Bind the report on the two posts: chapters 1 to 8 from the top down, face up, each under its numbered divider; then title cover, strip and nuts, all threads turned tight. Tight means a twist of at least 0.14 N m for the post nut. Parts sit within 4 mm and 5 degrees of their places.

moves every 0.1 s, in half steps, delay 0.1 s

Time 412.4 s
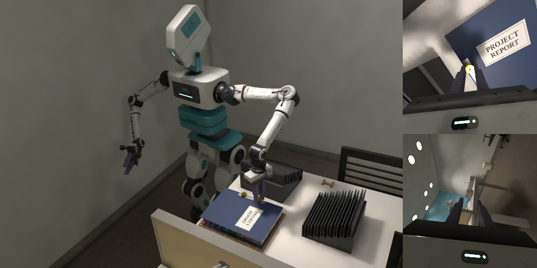C530 R367760625489500401494600501040e369714751 L538770553500600500411500454024e581662600

L500500500500610500500
L500500500500610500500e502502502
L500500500500610500500
L500500500500608500500
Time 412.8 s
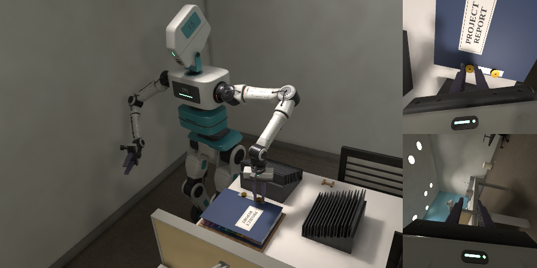C530 R367760625489500401494600501040e369714751 L538770553500600500406500534024e581662600

L500498500500608500500
L500498500500610500500
L498498500500610500500e504506503
L498498502500608500500
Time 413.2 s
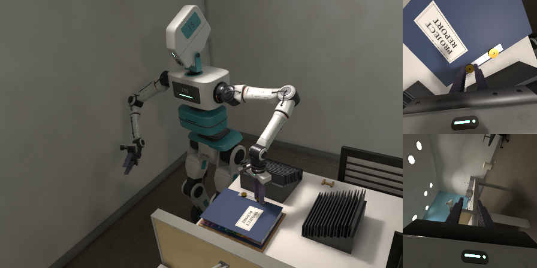C530 R367760625489500401494600501040e369714751 L538770553500600500462500592024e581662600

L498498502500608500500
L498498502500610500500
L498498502500610500500
L500498502500610500500
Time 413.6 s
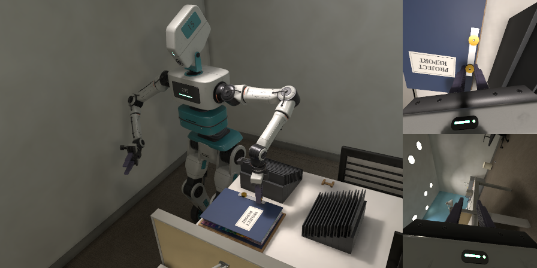C530 R367760625489500401494600501040e369714751 L538770553500600500542500591024e581663601

L500498502502610500500
L499498504502610500500
L499498504500608500500
L499498504500608500500e500504500
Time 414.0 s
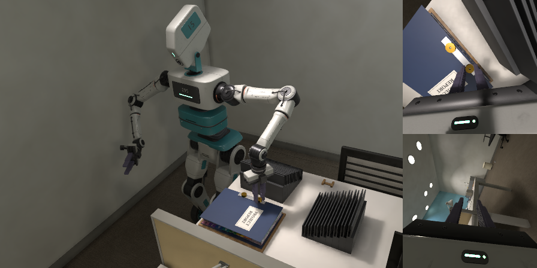C530 R367760625489500401494600501040e369714751 L538770553500600500596500530024e581662600

L499498504500602498510
L499498504500566498500
L501498504502518500500
L502498502502460500500
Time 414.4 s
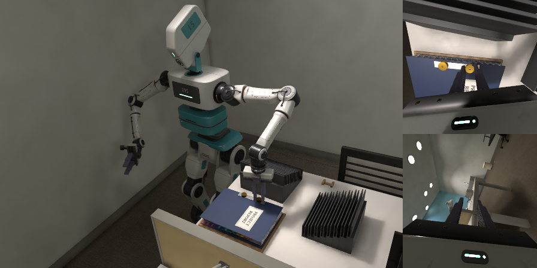C530 R367760625489500401494600501040e369714751 L538770553500600500593500462024e581663601

L502498502500414500500
L500500500500394500500
L500500500500390500500
L500500500500390500500e504506503
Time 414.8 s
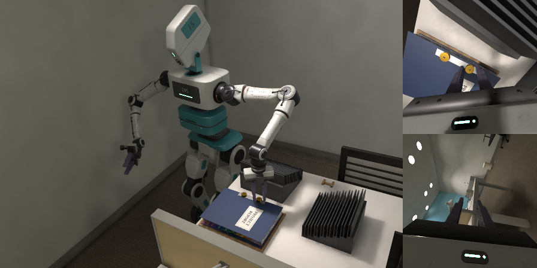C530 R367760625489500401494600501040e369714751 L538770553500600500599500513034e581662601

L500500500500390500500
L498500500500392500500
L500502500500392500500
L500500500500390502500
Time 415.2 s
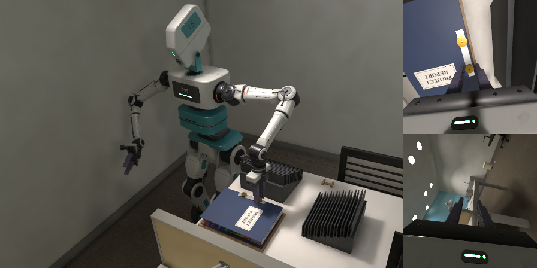C530 R367760625489500401494600501040e369714751 L538770553500600500557500582034e581663601

L500500500500390502500
L500500500500392500500
L500500500500392500500
L500500500500390500500
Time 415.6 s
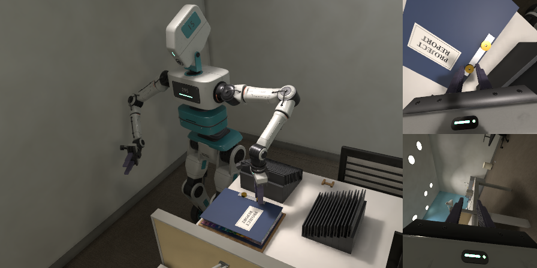C530 R367760625489500401494600501040e369714751 L538770553500600500478500598034e581662600

L500498500500390500500
L500500500500392500500e500506500
L500500500500392500500
L500500500500390500500
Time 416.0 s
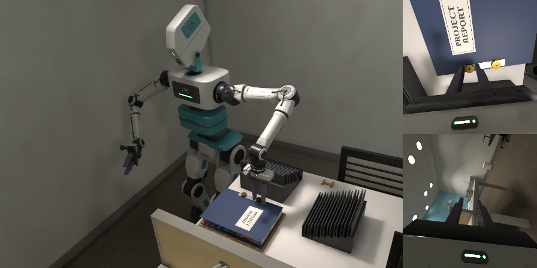C530 R367760625489500401494600501040e369714751 L538770553500600500413500550034e581662600

L500500500500390500500
L500500500500392500500
L500500500500392500500
L500500500500390500500
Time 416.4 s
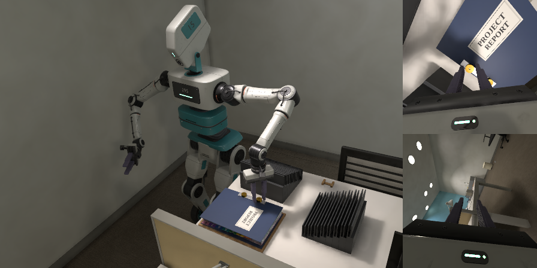C530 R367760625489500401494600501040e369714751 L538770553500600500405500469034e581662600

L500500500500390500500e505504505
L500500500500392500500
L500500500500392500500
L500500500500390500500
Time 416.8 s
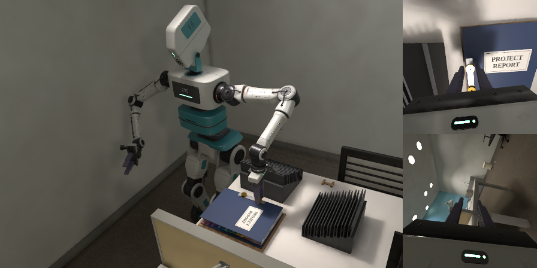C530 R367760625489500401494600501040e369714751 L538770553500600500458500409034e581663601

L500500500500398500487
L500500500500436500500
L500500500500474500500
hold
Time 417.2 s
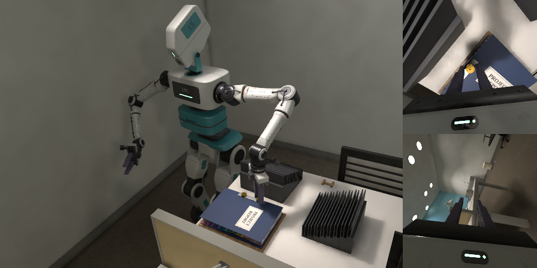C530 R367760625489500401494600501040e369714751 L538770553500600500526500403034e581662600

hold
hold
L500500502502500500495
hold
hold
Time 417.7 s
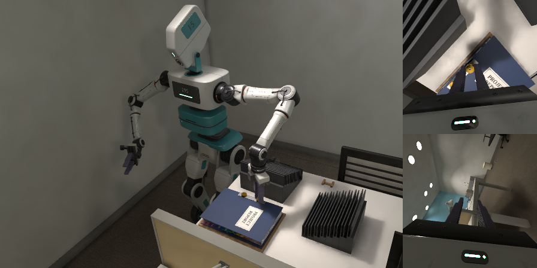C530 R367760625489500401494600501040e369714751 L538770553500600500529500404025e581662600

L500500502500548500500
L500500502500594500500
L500500502500608500500
L500500502500608500500
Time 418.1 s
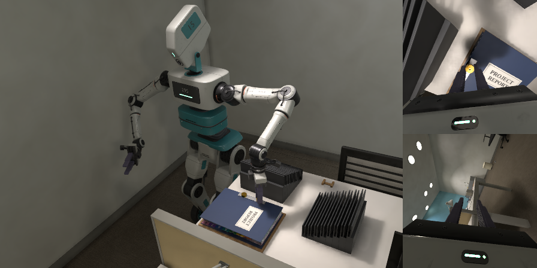C530 R367760625489500401494600501040e369714751 L538770553500600500494500400025e581662600

L500500502500610500500
L502500500500610498500e504506503
L502500500500610500500
L502500500500610500500
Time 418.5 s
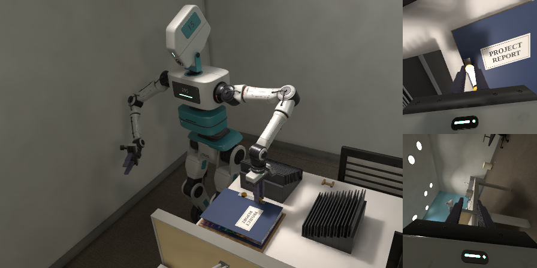C530 R367760625489500401494600501040e369714751 L538770553500600500423500436024e581662600

L500500500500610500500
L500500500500610500500
L500500500500610500500
L500500500500610500500
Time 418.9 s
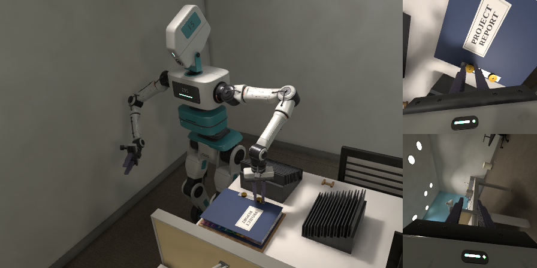C530 R367760625489500401494600501040e369714751 L538770553500600500401500514024e581662600

L500500500500608500500
L500500500500608500500
L500500500500610500500e504508503
L500500500500610500500
